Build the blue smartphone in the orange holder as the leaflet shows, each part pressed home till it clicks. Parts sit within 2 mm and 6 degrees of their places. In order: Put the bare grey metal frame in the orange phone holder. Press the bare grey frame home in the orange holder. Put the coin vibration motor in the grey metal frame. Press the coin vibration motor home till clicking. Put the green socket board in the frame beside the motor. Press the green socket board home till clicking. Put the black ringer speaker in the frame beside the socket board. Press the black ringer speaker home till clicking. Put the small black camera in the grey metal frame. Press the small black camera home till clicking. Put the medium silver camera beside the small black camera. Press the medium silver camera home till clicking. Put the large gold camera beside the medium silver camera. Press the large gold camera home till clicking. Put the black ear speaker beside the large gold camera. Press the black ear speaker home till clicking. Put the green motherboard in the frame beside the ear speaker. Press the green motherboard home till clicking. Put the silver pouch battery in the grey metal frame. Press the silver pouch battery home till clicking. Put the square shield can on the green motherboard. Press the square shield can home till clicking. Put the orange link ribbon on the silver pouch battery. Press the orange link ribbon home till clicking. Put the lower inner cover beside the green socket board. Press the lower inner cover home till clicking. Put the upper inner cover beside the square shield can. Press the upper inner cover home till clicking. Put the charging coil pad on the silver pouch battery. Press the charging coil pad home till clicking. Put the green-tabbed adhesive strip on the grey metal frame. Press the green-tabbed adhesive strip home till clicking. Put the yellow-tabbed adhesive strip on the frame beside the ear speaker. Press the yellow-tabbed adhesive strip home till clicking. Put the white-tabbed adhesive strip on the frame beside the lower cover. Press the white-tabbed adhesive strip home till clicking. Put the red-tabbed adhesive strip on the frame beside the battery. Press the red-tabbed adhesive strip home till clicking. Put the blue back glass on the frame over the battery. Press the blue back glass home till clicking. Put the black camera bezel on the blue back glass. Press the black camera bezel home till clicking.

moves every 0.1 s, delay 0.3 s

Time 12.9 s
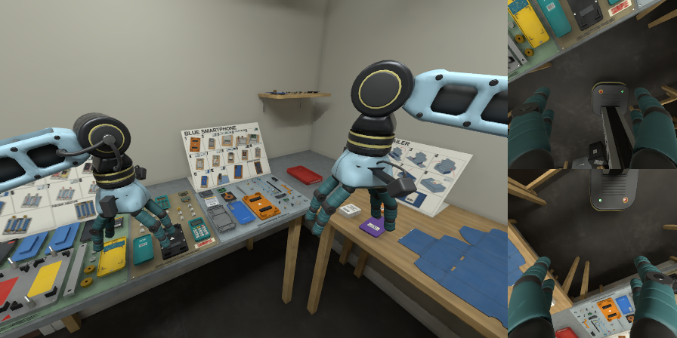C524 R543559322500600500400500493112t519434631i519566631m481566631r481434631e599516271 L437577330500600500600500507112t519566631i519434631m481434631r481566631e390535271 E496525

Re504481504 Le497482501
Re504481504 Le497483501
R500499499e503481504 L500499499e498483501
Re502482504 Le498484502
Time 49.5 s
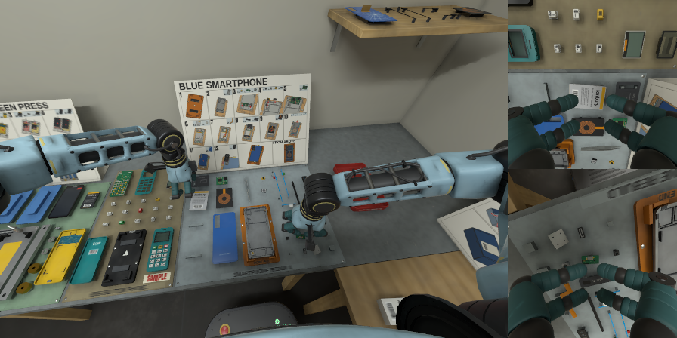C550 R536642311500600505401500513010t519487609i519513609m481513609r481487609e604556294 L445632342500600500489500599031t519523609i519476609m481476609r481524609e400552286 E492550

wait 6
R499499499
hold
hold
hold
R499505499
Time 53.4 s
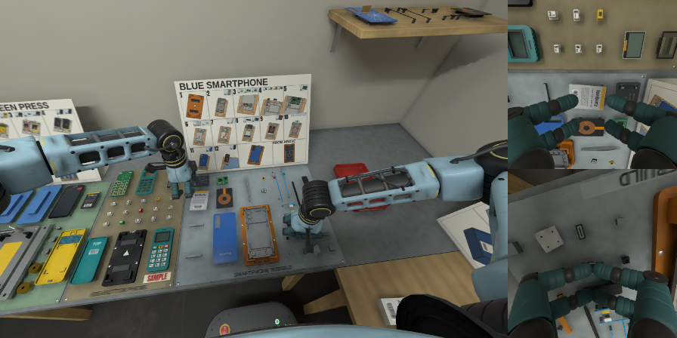C550 R536650311501600505401500511000t519492609i519508610m481506609r481494609e602558296 L445632342500600500489500599031t519523609i519476609m481476609r481524609e400552286 E492550

R461484482500492500500
R447490477500489500500e456502530
R442495475500488500500e446505531
R445498476500489500500e445505527
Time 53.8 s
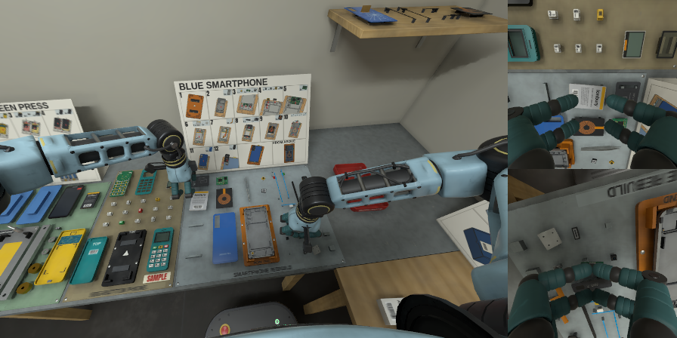C550 R530644309500600505400500507000t519492609i519508610m481506609r481494609e598557299 L445632342500600500489500599031t519523609i519476609m481476609r481524609e400552286 E492550

R452500479500490500500e452506520
R464502483500493501500
R475504488500495501500
R486506493500497501500
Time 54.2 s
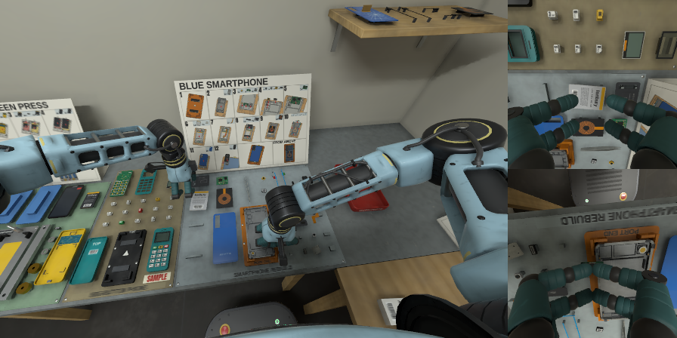C550 R511643301501600505400501494000t519492609i519508610m481506609r481494609e581558309 L446632342500600500489500599031t519523609i519476609m481476609r481524609e400551286 E492550

R494507496
hold
R500503499
hold
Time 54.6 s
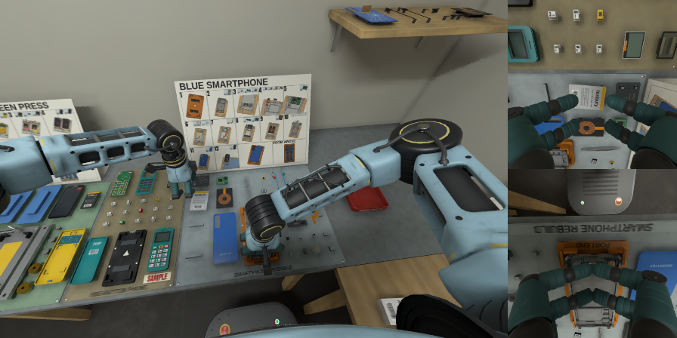C550 R504645298500600505401501489000t519492609i519507610m481506609r481494609e573561311 L446632342500600500489500599031t519523609i519476609m481476609r481524609e400552286 E492550

hold
hold
hold
hold
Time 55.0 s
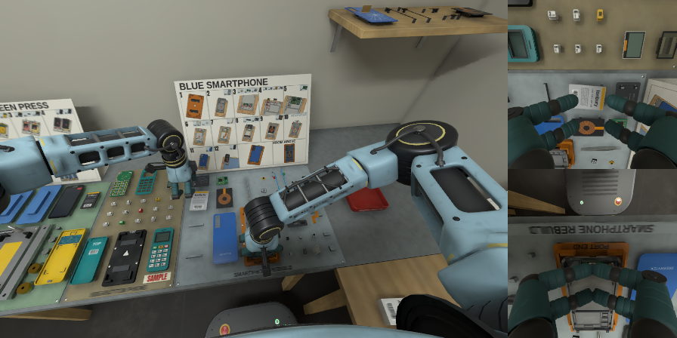C550 R504646298500600505401500489000t519493609i519507610m481506609r481494609e573561311 L446632342500600500489500599031t519523609i519476609m481476609r481524609e400552286 E492550

R500501500
R500502501500501501500
R500503501
R500503500
hold
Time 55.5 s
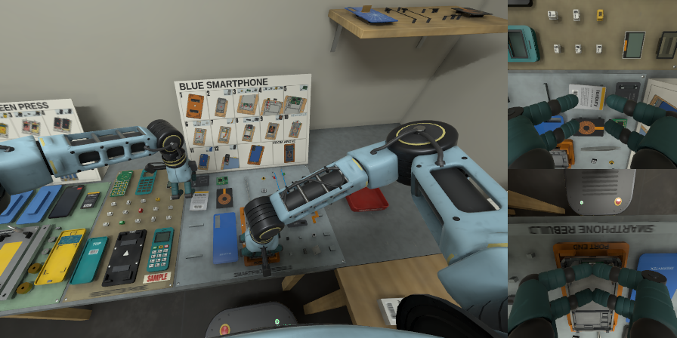C550 R504646298500600505401500489000t519493609i519507610m481506609r481494609e573562311 L446632342500600500489500599031t519523609i519476609m481476609r481524609e400552286 E492550

R500501499
hold
hold
hold
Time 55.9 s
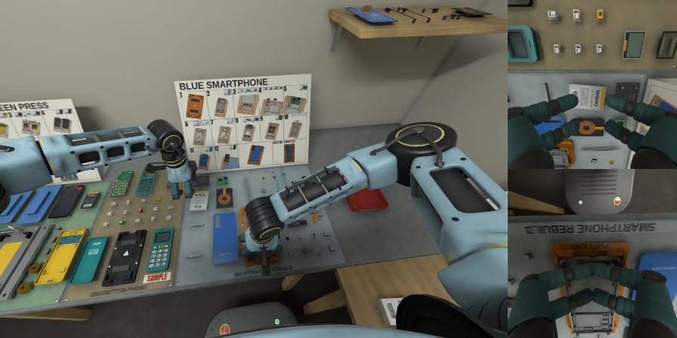C550 R504647299499600505401499490000t519492609i519507610m481506609r481494609e573562311 L446632342500600500489500599031t519523609i519476609m481476609r481524609e400552286 E492550

hold
hold
R501501500
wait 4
R501500501
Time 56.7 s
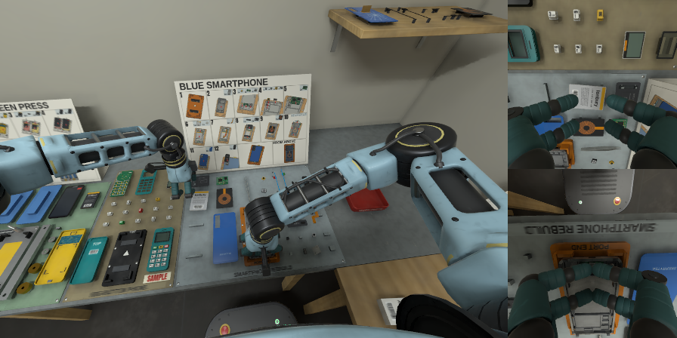C550 R504647299499600505401499490000t519492610i519508610m481506609r481494609e573562311 L446632342500600500489500599031t519523609i519476609m481476609r481524609e400552286 E492550

hold
hold
hold
hold
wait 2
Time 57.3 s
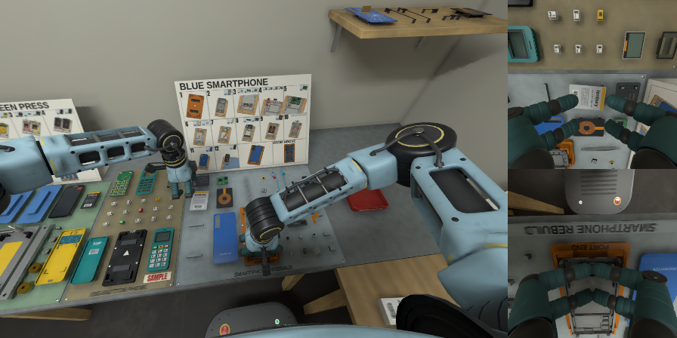C550 R504647299499600505401499490000t519492610i519508610m481506609r481494609e573562311 L446632342500600500489500599031t519523609i519476609m481476609r481524609e400552286 E492550

R501500501
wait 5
Rt500502499i500498498m500499499r500501499
Rt500499500i500499500m500500499r500500499
Rt500498500i500502500m500502500r500498500
Rt500495500i500504500m500504500r500496500
Rt500495500i500506500m500505500r500495500
hold
Rt500497500
Rt500499500i500501500
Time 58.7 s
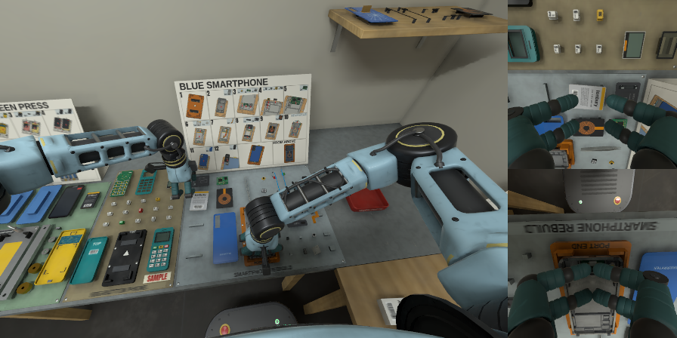C550 R504647299499600505401499490005t519489609i519510610m481509609r481491609e573562311 L446632342500600500489500599031t519523609i519476609m481476609r481524609e400552286 E492550

hold
R500499500
R500496500
R500493499
R501493499
Ri500499499m500501500r500499500
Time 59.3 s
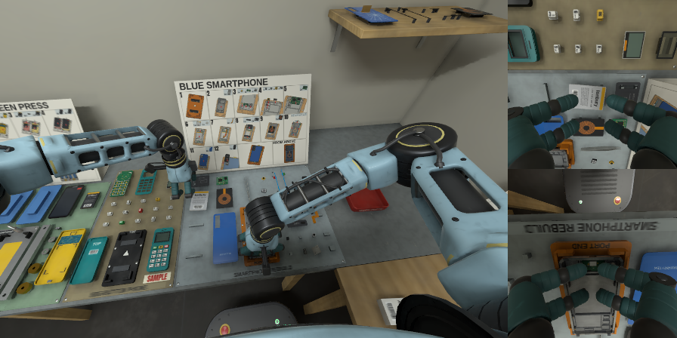C550 R504647299499600505401499490012t519486609i519514610m481512609r481488609e573562311 L446632342500600500489500599031t519523609i519476609m481476609r481524609e400552286 E492550

R501498499
hold
hold
R501500494
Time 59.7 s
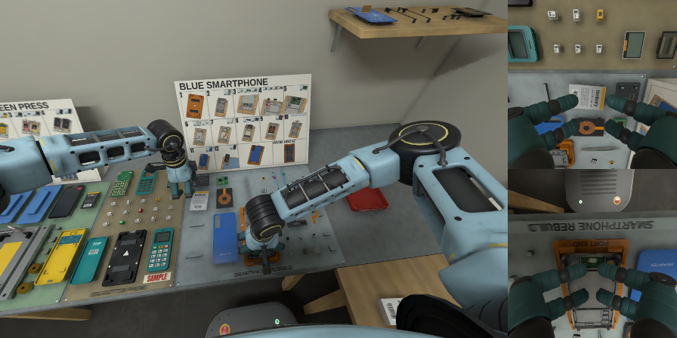C550 R504645299499600505401499490011t519486609i519513609m481513609r481487609e574561311 L446632342500600500489500599031t519523609i519476609m481476609r481524609e400552286 E492550

R501500489499499499500
R502501481497499499500
R502501477496499499500
R503501478
R502501483498500500500
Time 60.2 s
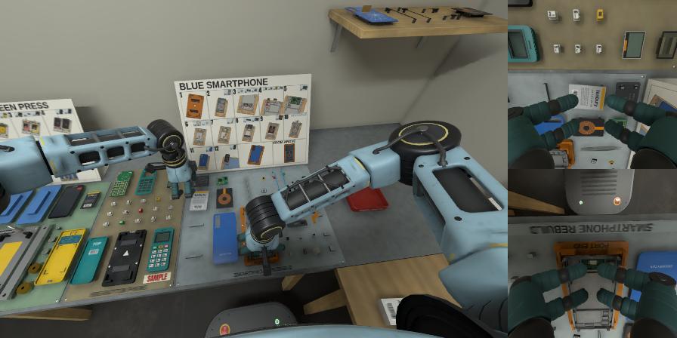C550 R504645297499600504401500489011t519486609i519513609m481513609r481487609e573562311 L446632342500600500489500599031t519523609i519476609m481476609r481524609e400552286 E492550

R502504490
R501507495499500500500
R501510498
R500510499
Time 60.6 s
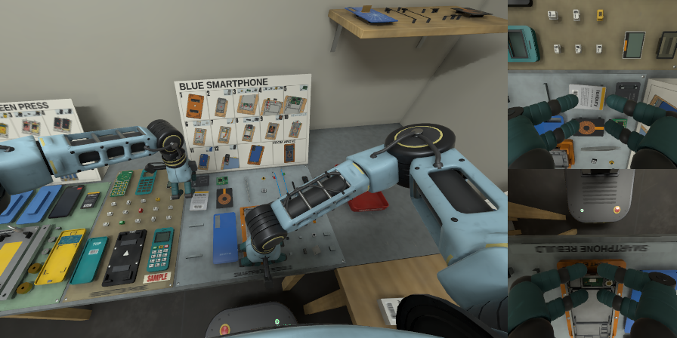C550 R505646290500600501401500489011t519486609i519513609m481513609r481487609e573563311 L446632342500600500489500599031t519523609i519476609m481476609r481524609e400552286 E492550

R500507499
Rm500501501r500499502
Rr500499503
R500503499m500501503r500498504 L500500500
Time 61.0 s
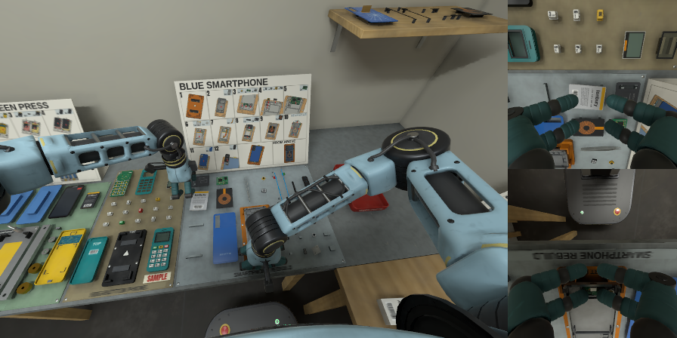C550 R505649290500600501401500489011t519486609i519513609m481513608r481487607e573565311 L445632342500600500489500599031t519523609i519476609m481476609r481524609e400552286 E492550

R500497499m500502503
R500490499r500498505
R500484499m500502503
R500481499m500500501r500499502
R501487499m500500499r500501499
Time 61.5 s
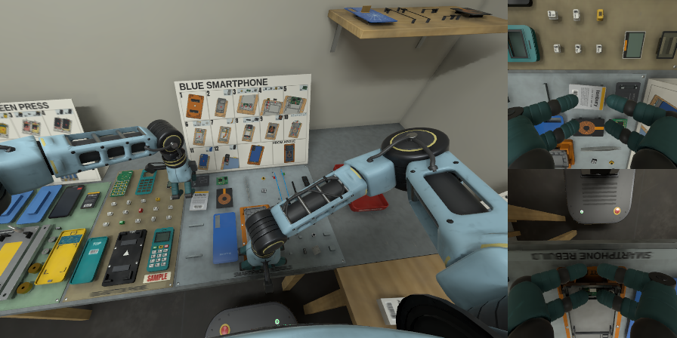C550 R505648290500600501401500489011t519486609i519513609m481513609r481487608e573564311 L445633342500600500489500599031t519523609i519476609m481476609r481524609e400552286 E492550

Rm500499499
Rr500501498
R500499499
hold
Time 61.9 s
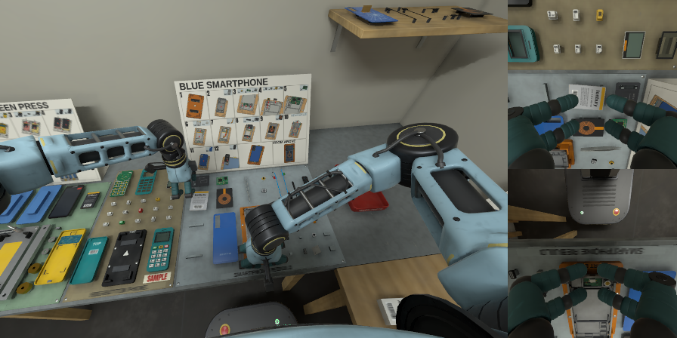C550 R505643290500600500401500489011t519486609i519513609m481514610r481486611e574562311 L445632342500600500489500599031t519523609i519476609m481476609r481524609e400552286 E492550

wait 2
R501500506500501500500t500497500i500504500m500503500r500497500e500497500
R502500516500502500500e504493500
R503500532500504500500r500497500
R504500546500505500500
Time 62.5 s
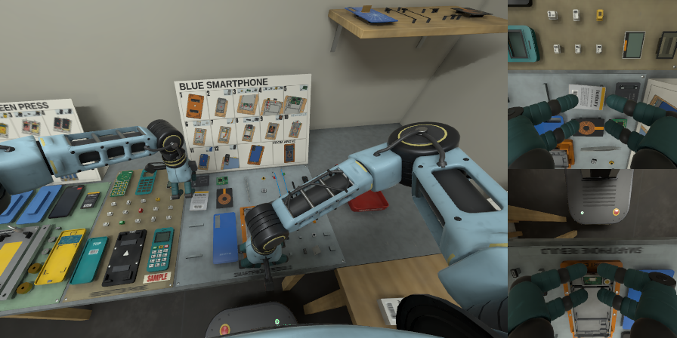C550 R505643290500600500401500489011t519486609i519513609m481514610r481486609e574562311 L445633342500600500489500599031t519523609i519476609m481476609r481524609e400552286 E492550

R505501558500507500500
R506501565500508500500
R506501568501508500500
R506500569501508500500
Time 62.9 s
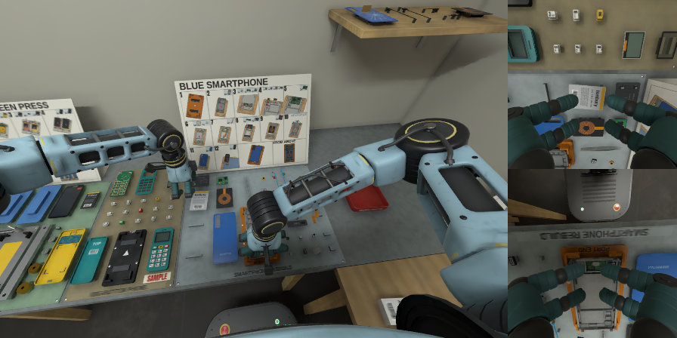C550 R506643301500600500400500493018t519484609i519517609m481516610r481483609e577559310 L445632342500600500489500599031t519523609i519476609m481476609r481524609e400552286 E492550

R506500569501508500500e493500502
R506500568501508500500e486500504
R506500565501508500500
R505500559502507500500
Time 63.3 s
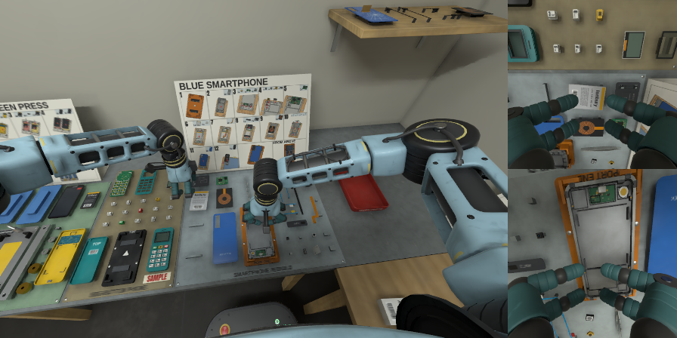C550 R508643325500600499400500503018t519484609i519517609m481517610r481483609e577560310 L445632342500600500489500599031t519523609i519476609m481476609r481524609e400552286 E492550

R504501547502506500500
R503502535502504500500
R502503521501503500500
R501503513
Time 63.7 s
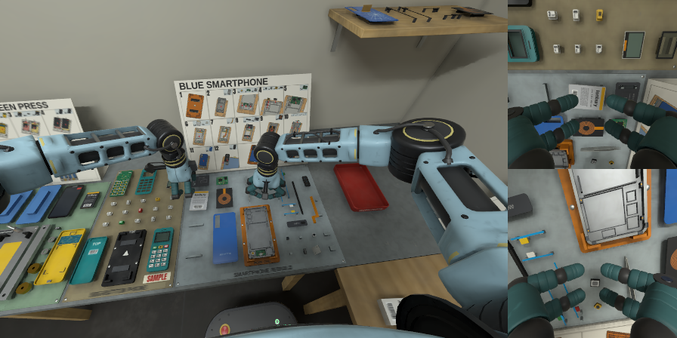C550 R510643347500600499401500512018t519483609i519517609m481517610r481483609e571561311 L445632342500600500489500599031t519523609i519476609m481476609r481524609e400551286 E492550

hold
hold
hold
R501500499
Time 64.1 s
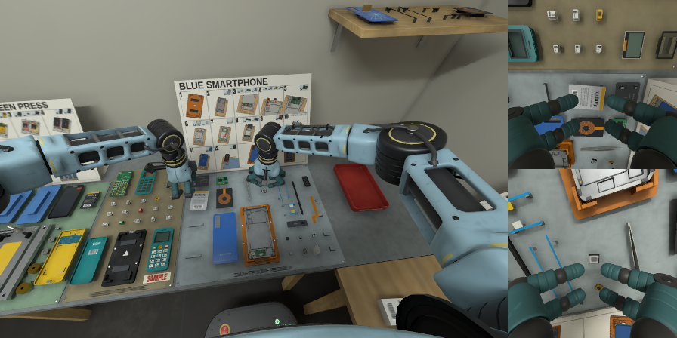C550 R511644355500600499401500515018t519483609i519517609m481517610r481483609e568562312 L446632342500600500489500599031t519523609i519476609m481476609r481524609e400551286 E492550

hold
hold
hold
R500503499502500500500
R499507498503500500500
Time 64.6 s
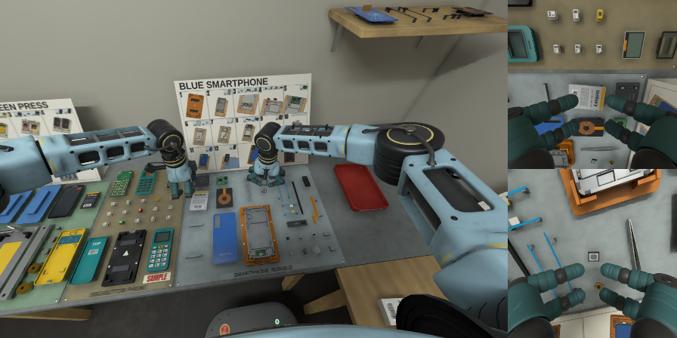C550 R511645355500600500401500515018t519483609i519517609m481517610r481483609e568563312 L445632342500600500489500599031t519523609i519476609m481476609r481524609e400551286 E492550

R499512498504500499500
R499515499504500499500
R500514500
R500512500502500500500
R500508499
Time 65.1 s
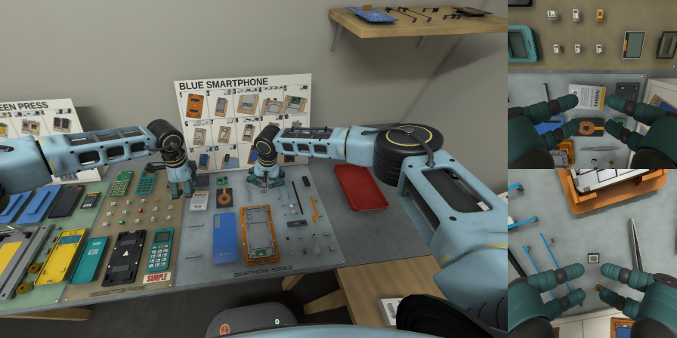C550 R510648355501600503401500515018t519483609i519517609m481517610r481483609e567564312 L446632342500600500489500599031t519523609i519476609m481476609r481524609e400551286 E492550

R500506499
hold
hold
hold
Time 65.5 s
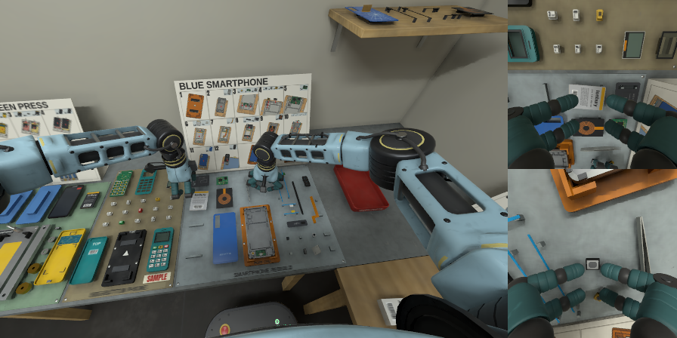C550 R510652356501600505401500515018t519483609i519517609m481517610r481483609e567566311 L446632342500600500489500599031t519523609i519476609m481476609r481524609e400551286 E492550

Rt500505500i500495500m500494500r500505500
hold
Rt500505500i500495500r500505500
Rt500501500i500499500m500494499r500505500
Rm500494500r500505500
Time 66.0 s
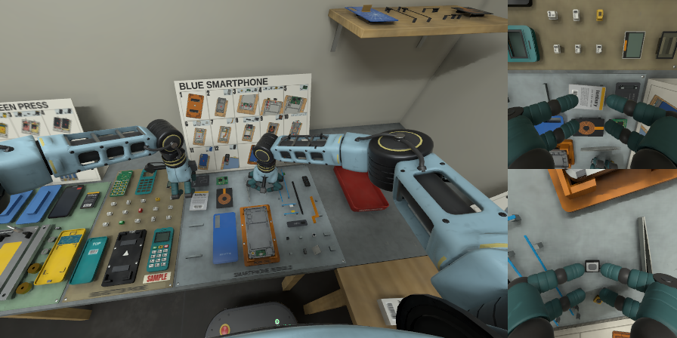C550 R510652356501600505401500515016t519484609i519516609m481516610r481484609e566566311 L445632342500600500489500599031t519523609i519476609m481476609r481524609e400552286 E492550

R501500499t500499500r500505500
Rm500496500r500505500
Rt500501499i500499499m500499499r500501499
Rt500503498i500496498m500497497r500502498
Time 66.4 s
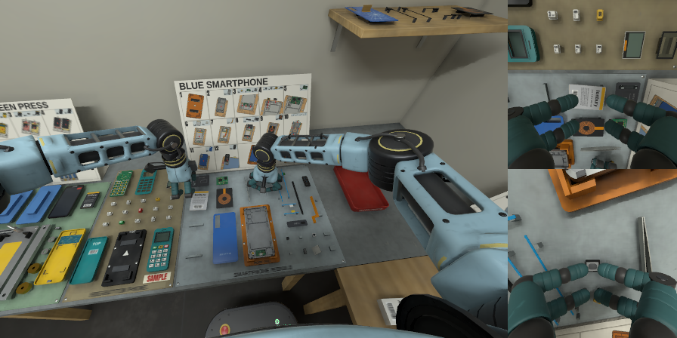C550 R510652356501600505401500515010t519488609i519514609m481507609r481491609e566566311 L446632342500600500489500599031t519523609i519476609m481476609r481524609e400552286 E492550

Rr500502497
Rt500503499i500496498
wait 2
R500497499
R500492499m500497498
R500484497501501500500e504489501
R501477493500503500500e507485501
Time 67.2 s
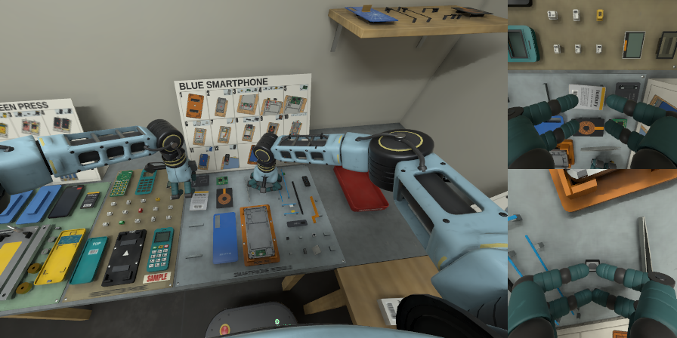C550 R510652356501600505401500515007t519489609i519512608m481506608r481493608e567566311 L445632342500600500489500599031t519523609i519476609m481476609r481524609e400552286 E492550

R502477481500511500500
R504480469500519500500
R505488458500526500500
R505494453499529500500
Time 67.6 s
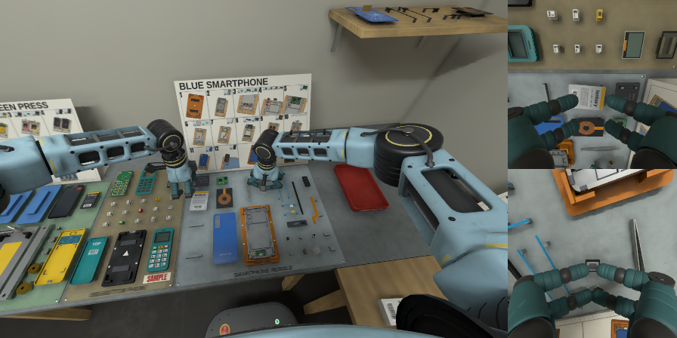C550 R510646353501600506402500519007t519489609i519512609m481505608r481493608e570562311 L446633342500600500489500599031t519523609i519476609m481476609r481524609e400552286 E492550

R505498450499531500500e517495496
R505499450499531500500
R505499450499531500500
R505499450499531500500
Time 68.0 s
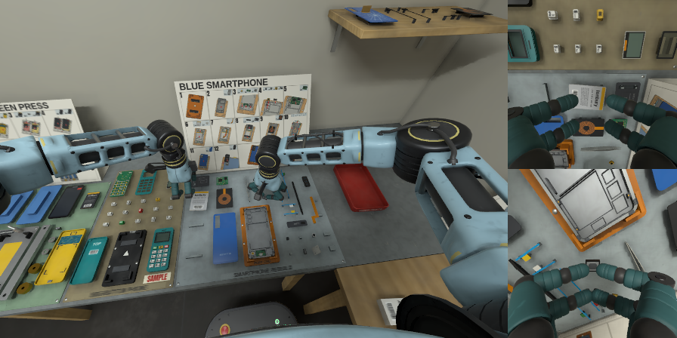C550 R512643339503600505413500549007t519489609i519512609m481505608r481493608e577559310 L445633342500600500489500599031t519523609i519476609m481476609r481524609e400552286 E492550

R505499450499531500500
R505500450499531500500
R505500450499531500500e506504497
R505500451499530500500
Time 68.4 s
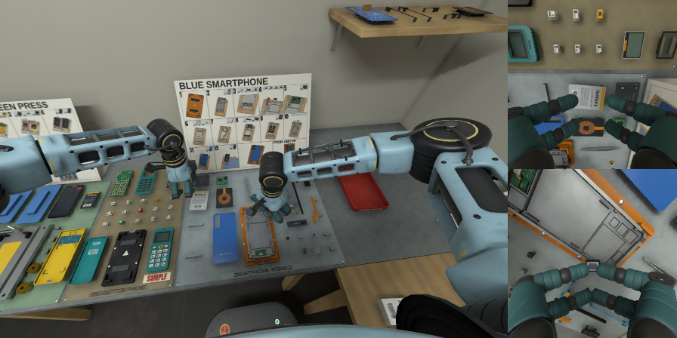C550 R513642324504600504433499575007t519489609i519512609m481505608r481493608e580558309 L445632342500600500489500599031t519523609i519476609m481476609r481524609e400551286 E492550

R505500454500528500500
R504501459499525500500
R503502468499520500500
R502504477499514500500
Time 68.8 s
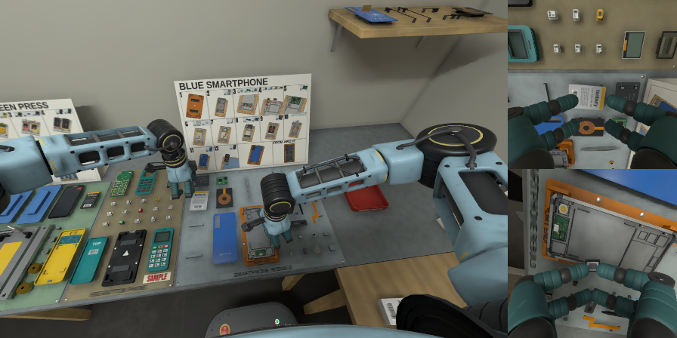C550 R515643305505600502468499595007t519489609i519512609m481505608r481493608e584561308 L445632342500600500489500599031t519523609i519476609m481476609r481524609e400552286 E492550

R502506486500508500500
R501508493500504500500
hold
R500503498
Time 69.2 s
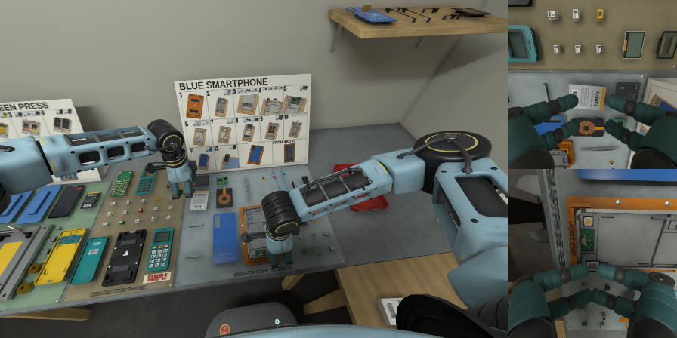C550 R516644296505600501487500599007t519489609i519512609m481505608r481493608e584564307 L445632342500600500489500599031t519523609i519476609m481476609r481524609e400552286 E492550

hold
hold
hold
hold
hold
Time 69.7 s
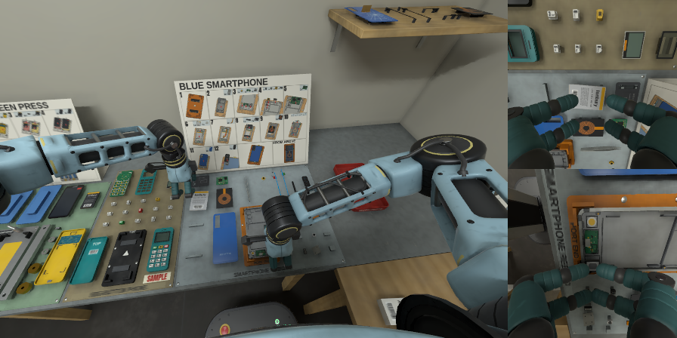C550 R516646296505600501489500599007t519489609i519512609m481505608r481493608e584565307 L445632342500600500489500599031t519523609i519476609m481476609r481524609e400552286 E492550

R500500500
R500501500500499501500
R500502499
R500503499
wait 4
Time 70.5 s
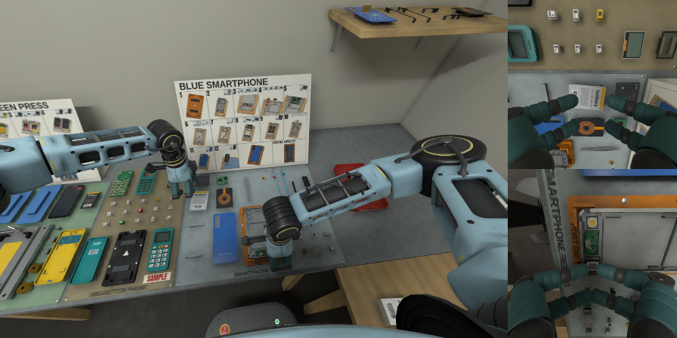C550 R516646296504600500488500599007t519489609i519512609m481505608r481493608e584566307 L445632342500600500489500599031t519523609i519476609m481476609r481524609e400552286 E492550

hold
R500500499
R500500498500499500500
hold
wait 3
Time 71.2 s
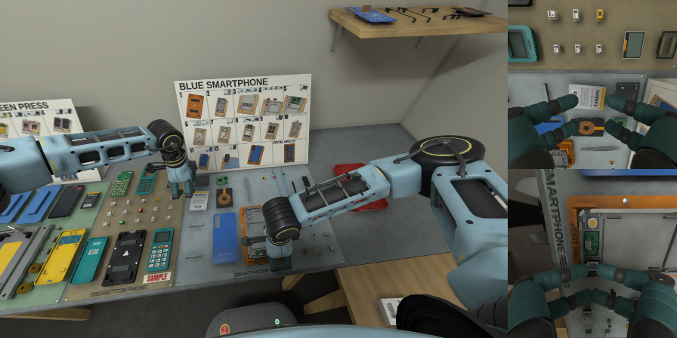C550 R516647296504600500487500599007t519489609i519512609m481505608r481493608e584566307 L445632342500600500489500599031t519523609i519476609m481476609r481524609e400552286 E492550

hold
R500500500
R500500500500501500500
hold
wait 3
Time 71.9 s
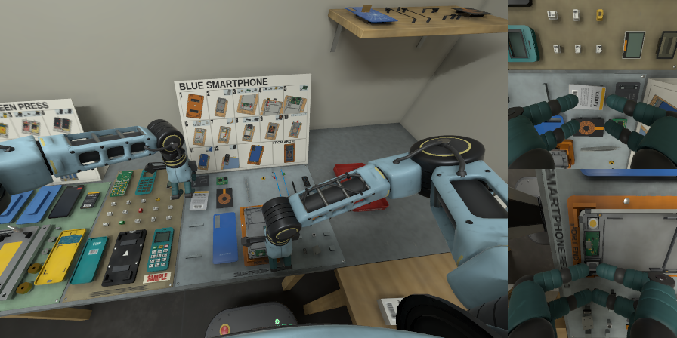C550 R516647296504600500488500599007t519489609i519512609m481505608r481493608e584566307 L445632342500600500489500599031t519523609i519476609m481476609r481524609e400552286 E492550

hold
Rt500501499i500498499m500499499r500501499
Rt500501500i500501500m500501500r500501500
Rt500498500i500502500m500502500r500498500
Rt500495500i500505500m500504500r500496500
Rt500494500i500505500m500510500r500492500
Ri500503500r500493500
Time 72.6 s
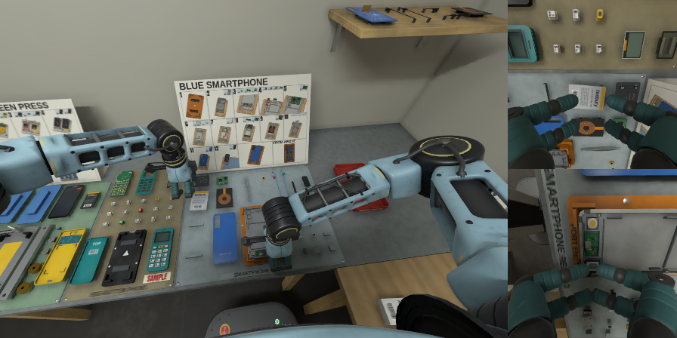C550 R516647296504600500488500599007t519489609i519513609m481506609r481492608e584566307 L445632342500600500489500599031t519523609i519476609m481476609r481524609e400552286 E492550

hold
Rt500498501r500497501
R501499499t500498501
hold
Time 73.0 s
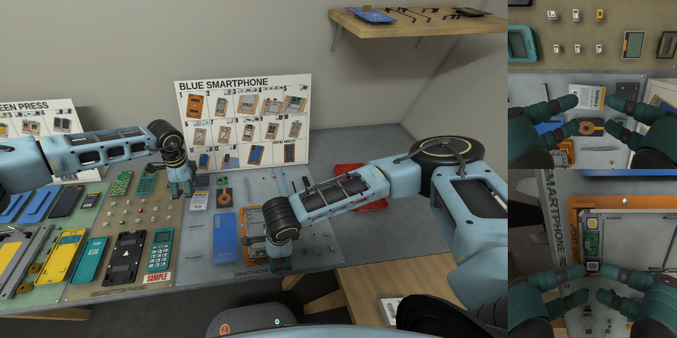C550 R516647296504600500488500599017t519484608i519517609m481515609r481486608e584566307 L445632342500600500489500599031t519523609i519476609m481476609r481524609e400552286 E492550

R501497499t500498501
R500494499
R500493499t500501500
Rt500501500
hold
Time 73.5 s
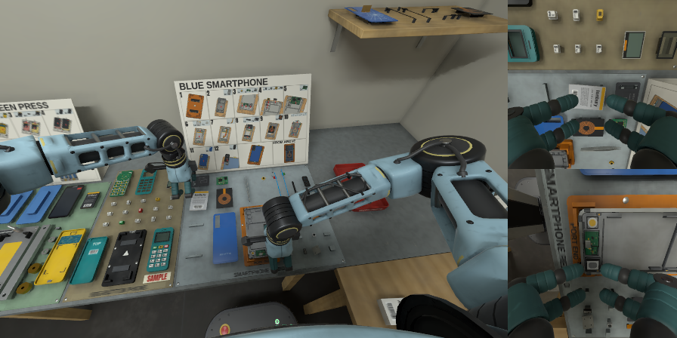C550 R516646296504600500488500599019t519482609i519517609m481517609r481484609e584565307 L445632342500600500489500599031t519523609i519476609m481476609r481524609e400552286 E492550

hold
R500500496500500502500
R501501492500500503500
R501501490500500503500
R502502490500500503500e504499498
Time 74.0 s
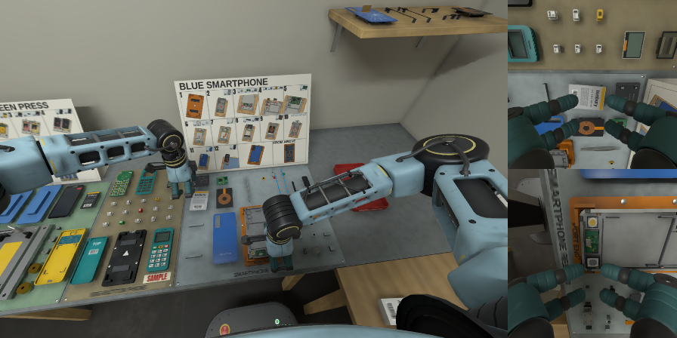C550 R516645296504600500488500599018t519483609i519517609m481517609r481484609e585565306 L445632342500600500489500599031t519523609i519476609m481476609r481524609e400552286 E492550

R501504493
R500506496
R500508498
R500509499
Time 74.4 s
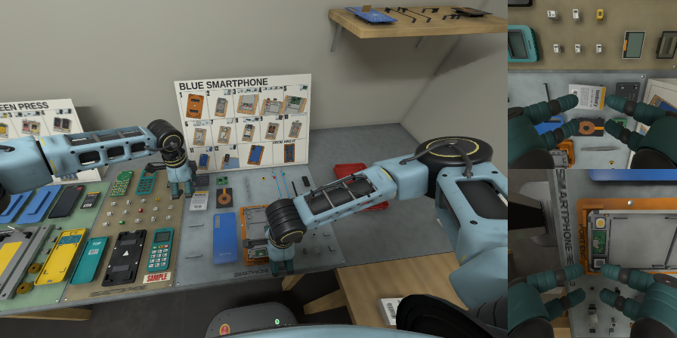C550 R516645293501600500488500599018t519483609i519517609m481517609r481484609e586565306 L445632342500600500489500599031t519523609i519476609m481476609r481524609e400552286 E492550

hold
hold
R501503498i500501503
R501501498
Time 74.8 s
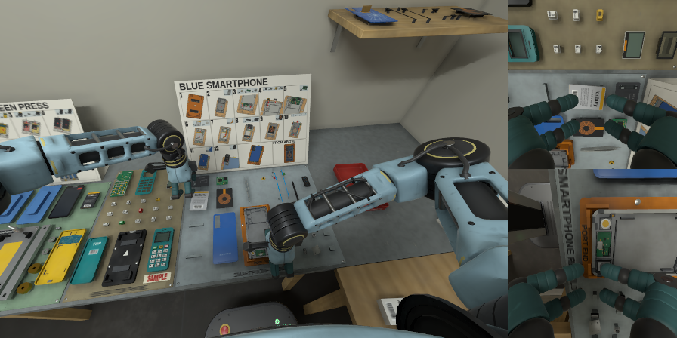C550 R516648292500600500488500599017t519483609i519516608m481517609r481484609e586566306 L445633342500600500489500599031t519523609i519476609m481476609r481524609e400552286 E492550

R501495498i500502504
R499489498i500502505
R490486497i500502504
R480486496i500500501
R473490495i500499498
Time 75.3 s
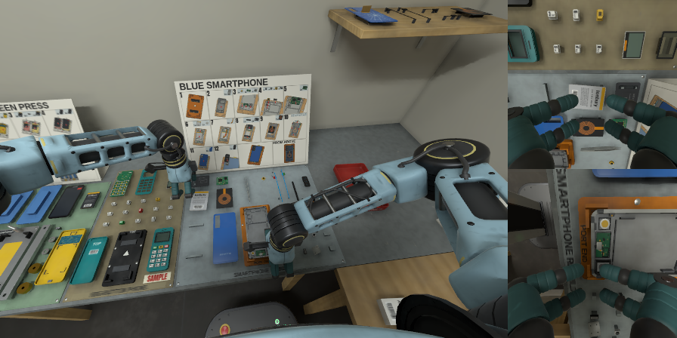C550 R516647292500600500488500599018t519483609i519517609m481517609r481484609e587566305 L445633342500600500489500599031t519523609i519476609m481476609r481524609e400552286 E492550

R471493496i500499498
R480496496
hold
R498499498
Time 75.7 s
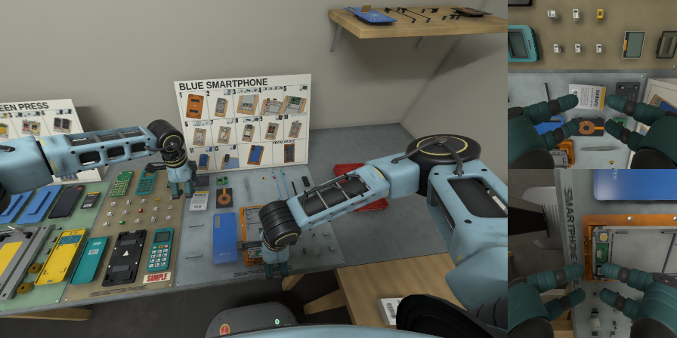C550 R509643291500600500488500599018t519483609i519517610m481517609r481484609e579566309 L445633342500600500489500599031t519523609i519476609m481476609r481524609e400552286 E492550

hold
hold
R506500503t500504500i500496500m500496500r500504500
R514499508t500503498i500495497m500496498r500505497
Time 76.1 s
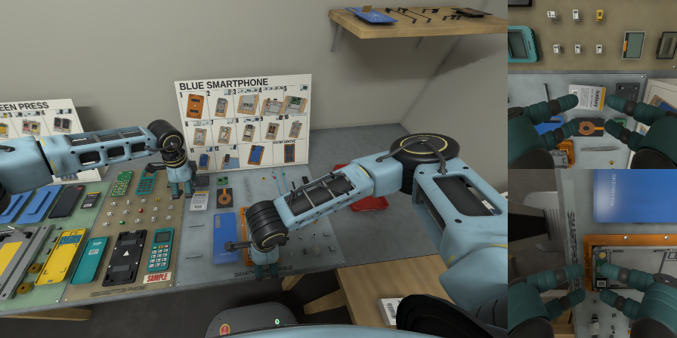C550 R505642291500600500488500599018t519483609i519517609m481517609r481484609e576567309 L445633342500600500489500599031t519523609i519476609m481476609r481524609e400552286 E492550

R528499516500502500500t500503500i500497500m500497500r500503500e531490491
R539498523500503500500t500503498i500495497m500495497r500505497e542485486
R546498527500504500500t500499501i500501501m500501501r500499501
R547498527500503500500t500502499i500496498m500496498r500504498
